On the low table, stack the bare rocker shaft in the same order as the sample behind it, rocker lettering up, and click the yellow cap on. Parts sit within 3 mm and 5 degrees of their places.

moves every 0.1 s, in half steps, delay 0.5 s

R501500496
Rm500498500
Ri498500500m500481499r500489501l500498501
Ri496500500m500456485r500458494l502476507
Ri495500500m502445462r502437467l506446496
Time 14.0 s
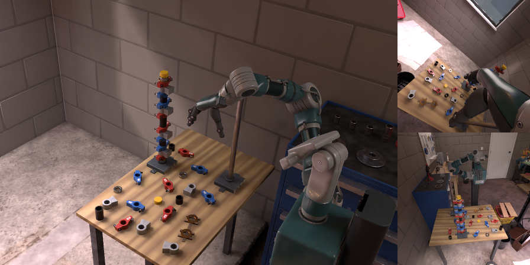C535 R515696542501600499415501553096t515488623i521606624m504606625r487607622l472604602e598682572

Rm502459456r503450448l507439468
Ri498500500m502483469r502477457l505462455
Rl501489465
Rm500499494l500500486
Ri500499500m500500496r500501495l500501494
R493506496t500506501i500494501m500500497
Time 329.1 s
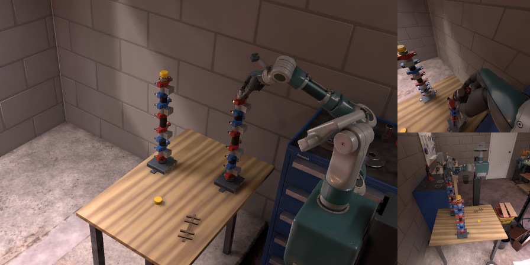C535 R552701611450587502503500600021t516521624i516570625m507545563r490543556l478542551e647697565

R439474459499510502500m500500506r500500504
R414502450499510502500m500501505r500500504
R412528450499508502500r500500502l500500502e445478512
R425550449r500500502
R435564449501502502500l500500502
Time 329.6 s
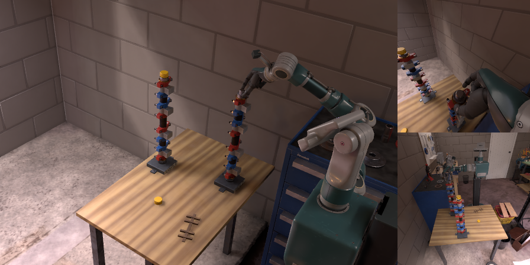C535 R549695608449586503506500600031t515514624i515579625m507542570r490541561l479539556e645695566

R445578452r500499501
R450584454500502500500r500499501
R456588457r500499501
R458590458e467514506
R459592460r500500501e465516505
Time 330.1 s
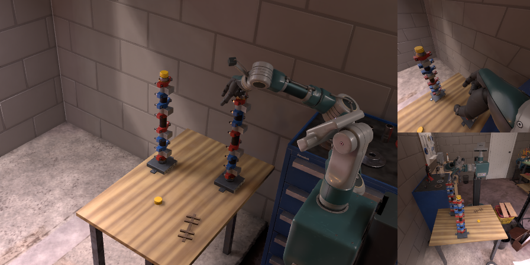C535 R530704596449586506511500599032t515514624i515579625m507543574r490541564l478539558e630691569

R460592464e457522505
R459596468500502500500e455524505
R456594472
R453592473500502500500
R452592477
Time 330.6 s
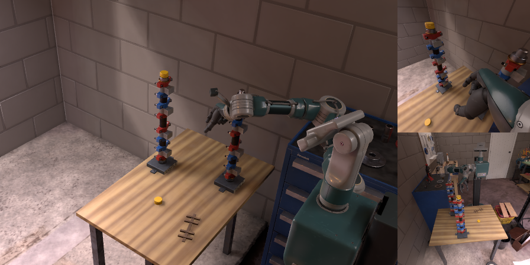C535 R517728586449586506512500599032t515514624i515579625m507544574r490540566l478539559e621695571

R449592480500502500500e435534495
R446592484500504500500e430532490
R444590485500504500500
R445590487501504498500
R445586489
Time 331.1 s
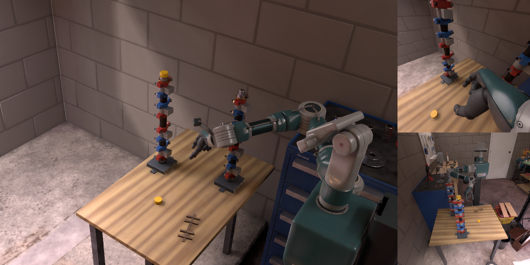C535 R505754579449586507514500599032t515514624i515579625m507544574r490540566l478539559e606703572

R442588491500504500500e430550469
R444590493500504500500e429546464
R448590494500504500500
R460584495500504500500
R472572497
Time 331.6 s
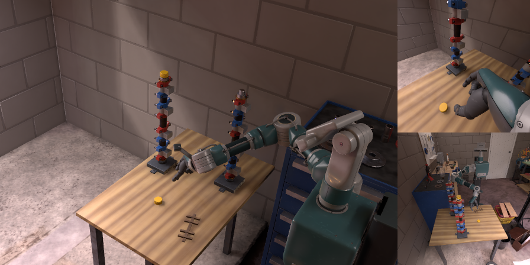C535 R490779576450586508517500599032t515515624i515579625m507544574r490540566l478539559e587714567

R486554498
R494536498e482518483
R501516498e488508491
R501504498
hold
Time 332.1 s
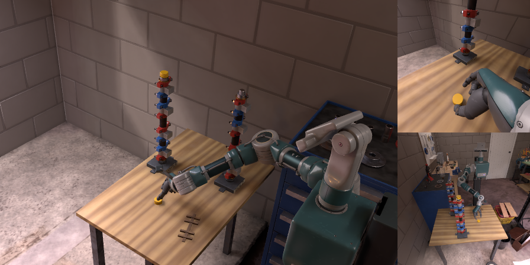C535 R478802575451587509520501598032t515515624i515579625m507544574r490540566l478539559e571727557

hold
hold
hold
R501498498t500506500i500495500
R502500501502502499500t500511500i500489500
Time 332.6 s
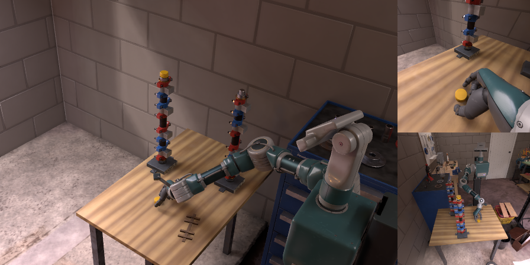C535 R477807575451586509520500598032t515515624i515579625m507544574r490540566l478539559e570730555

Rt500512500i500488500
Rt500511500i500489500
Rt500499500i499500500
Rt501505498i501494498m500500499r500500499l501500499
Rt501512496i502487496m500500497r500500497l501500497
Rt501517495i502484495
Rm500500497r500500497
Rt501517496i502483496m500500497r500500497l501500498
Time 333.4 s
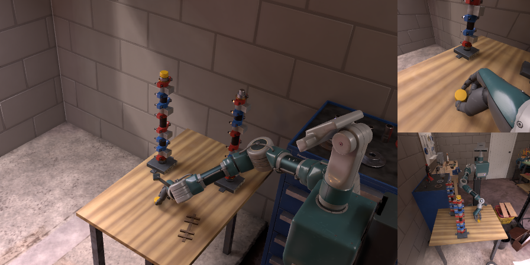C535 R477808575451587511520499598017t515525625i515569626m507544574r490540566l478539559e569730555

Rm500500497l501501498
R501494498m500500497r500500497l500501498
R502478499500498500500i503483495m500500497r500500497l500500498
R506456500
R522430502500498500500m500500497r500501497l500501498
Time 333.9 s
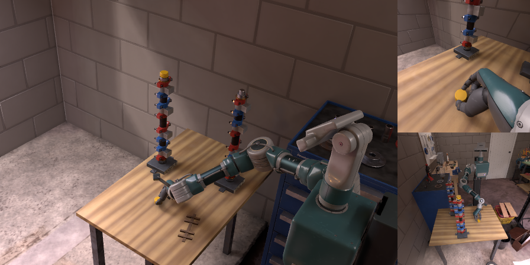C535 R477808575451587511521499598016t515525624i515568625m507544570r490540562l479539556e569730555

R538412506500496500500e547448540
R549404509500494500500e561440543
R557406511500494500500m500501498r499501499l500501499e568442541
R561410512500496500500e574452534
R563410513500496500500e579456529
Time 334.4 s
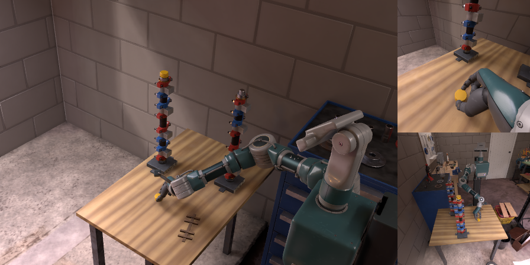C535 R480797576451587510519499598016t515525624i516567625m507544565r490541558l479540552e573725559

R563408511500494500500r500502499
R566412509e580458519
R565410511500496500500
R565412511501496498500
R566412509501496498500
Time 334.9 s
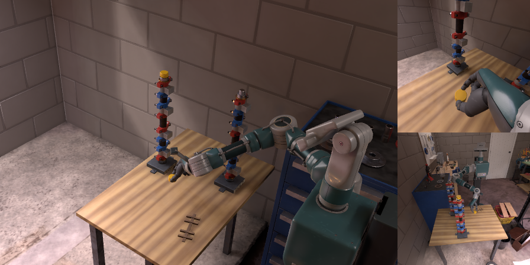C535 R496772579450586508515500599016t515525624i516567625m507545562r490542556l478542551e592711569

R564410509500496500500
R564410507e580472495
R566412507500498500500
R566410507
R564410507500498500500
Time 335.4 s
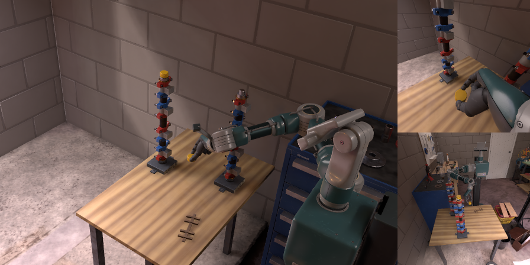C535 R512751582450587506511499599016t515525624i516567625m507545562r490543556l478542551e613701572

R565412505
R566412507t503517496
R566412509
R567414514501498498500
R567416522e542494484
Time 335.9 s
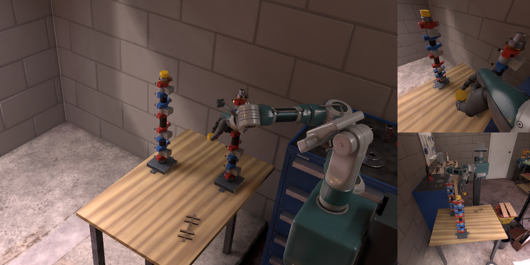C535 R529727585450586505509500600016t515525624i516567625m507545562r490543556l478542551e633697570

R566420530
R562428546500498500500
R558440561500496500500
R546454568500494500500
R534468565
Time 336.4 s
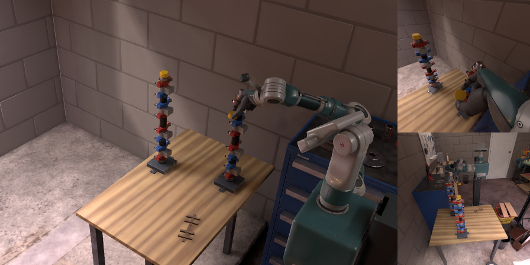C535 R547704589450587504508499600016t516525624i516567625m507545562r490543556l478542551e645696566

R512482547502496501500
R495492528
R491498510
hold
hold
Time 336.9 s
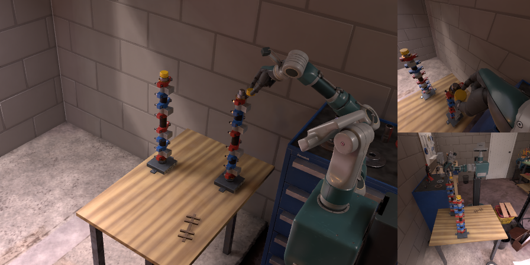C535 R561689607450587502504500600016t516525624i516567625m507545562r490543556l478542551e650696564

hold
R488498497
R473500499501500498500
R467504499
R469508500
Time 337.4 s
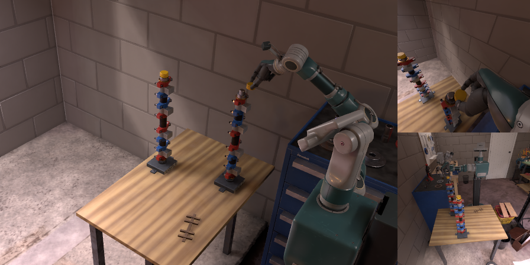C535 R560689610450587502503499600016t516525624i516567625m507545562r490543556l478542551e649696564

R480508499
R490506497
R499504498
R499504496
R501506496
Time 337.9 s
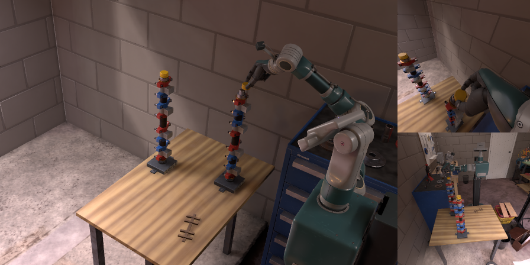C535 R554690610451587502503499600016t516525624i516567625m507545562r490543556l478542551e645694566

R501508496
R501508496
R501508496
hold
hold
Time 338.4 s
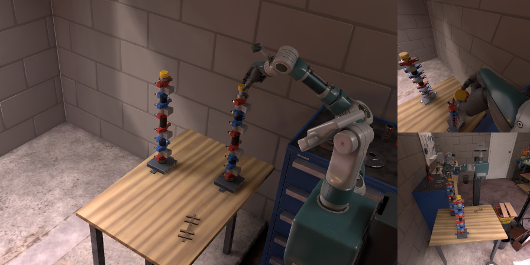C535 R552692610451587502503499600016t516525624i516567625m507545562r490543556l478542551e644694566

hold
R499504496t501526492i503475491
R499508496t502529490i504472489
R501510498t502531489i505470488
R501512498
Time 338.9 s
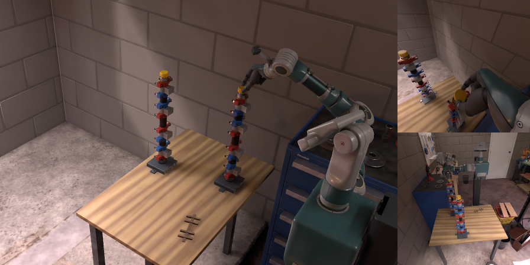C535 R552694610451587502503499600016t516525624i516567625m507545562r490543556l478542551e645695566

R501516496
R503520497
R502520499
R502520499
R501520498
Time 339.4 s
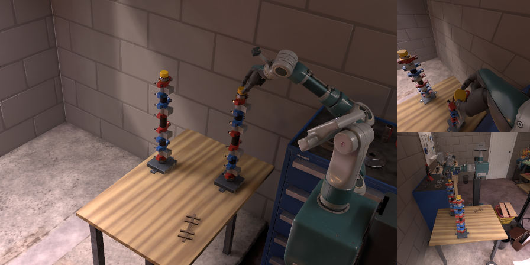C535 R552695610450587503503499600015t516526624i515567625m507545562r490543556l478542551e646696566

R501518498t499530489
R501518498
hold
hold
R499512498
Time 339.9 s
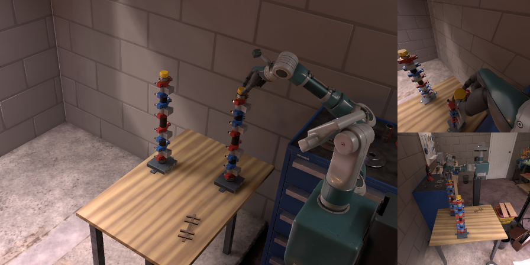C535 R553696610449586503503498600015t518526624i515567625m507545562r490543556l478542551e647696565

R496504499
R494498498t498529489
R495494497
R495490497
R497486497
hold
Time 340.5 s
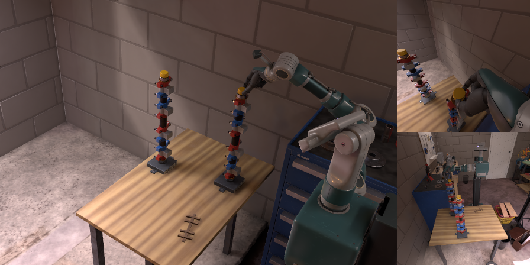C535 R553697610450587503503499600014t517526624i515566625m507545562r490543556l478542551e647697565

hold
hold
R497488495t501516496i503484495
Rt501500500i500499500
Rt501499500i500501500
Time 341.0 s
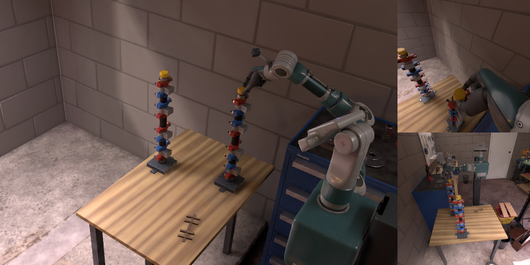C535 R553696610451587502504500600014t514526624i515566625m507545562r490543556l478542551e645696566

R499488496t501499500i500501500
Rt501499500i500501500
R501494496t501498500i500501500
R509488496t501491500i500508500m500499504r500498503l500498502
R519476497498500499500t501487500i500514500m500499506r500499503l501497503
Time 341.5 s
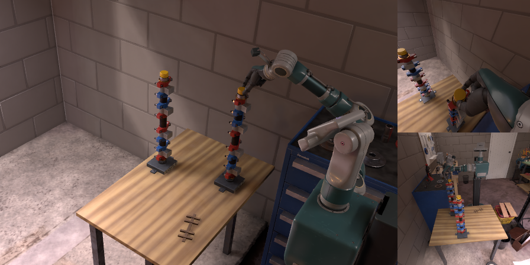C535 R552695610451587502503500600017t513525624i515568625m507545562r490543556l478542551e645695566

R532456496t501484500i501517500m499501507r500498506l501498505
R535436495t501485500i501516500m499500506r500500504e501480496
R530422496m500500505r500499502l500500503
R526418495i500504500m500499504r500500502
R520432495500498500500r500500502l500500502
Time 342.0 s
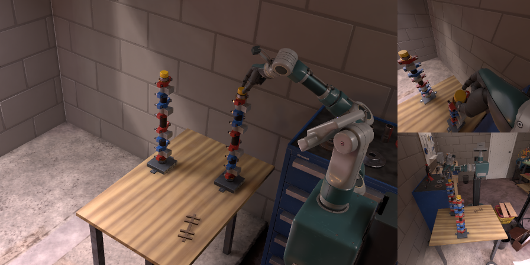C535 R553693610451587502503499600025t514519624i514574626m507544565r490542557l478541552e645695566

R516448496r500500502
R509472496r500500502l500500502
R505490497
hold
Rr500499501
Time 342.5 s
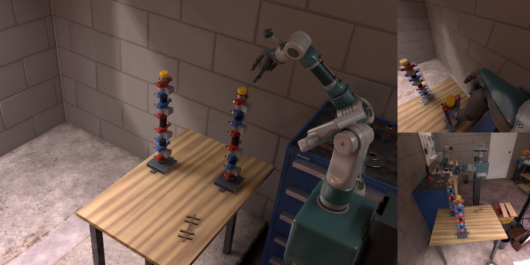C535 R562673610451587501502500600052t515501624i515592626m506543574r490541563l478539557e643689566

R499498496
hold
hold
hold
hold
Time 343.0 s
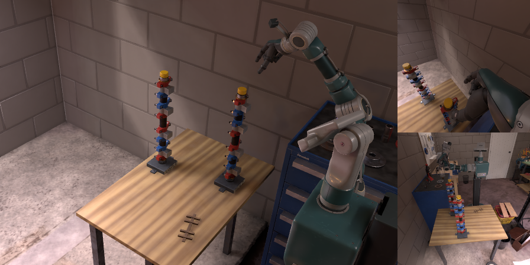C535 R563670610451587501502500600052t515501624i515592626m506543574r490541565l478539559e642687566

hold
hold
hold
hold
hold
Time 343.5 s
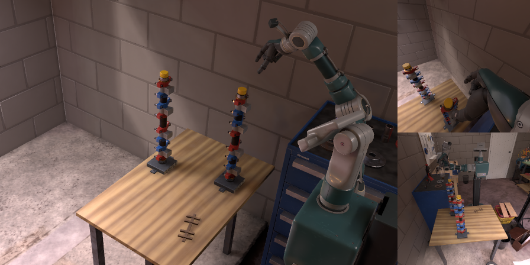C535 R563670610451587501502500600052t515501624i515592626m506543574r490540566l478539559e642687566

hold
hold
hold
hold
hold
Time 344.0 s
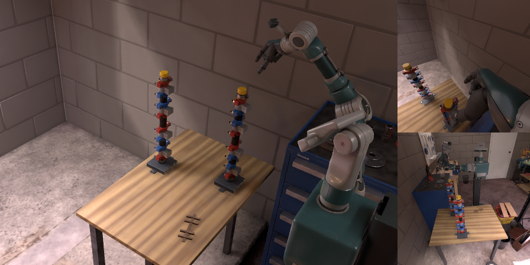C535 R563670610451587501502500600052t515501624i515592626m506543574r490540566l478539559e642687566

done
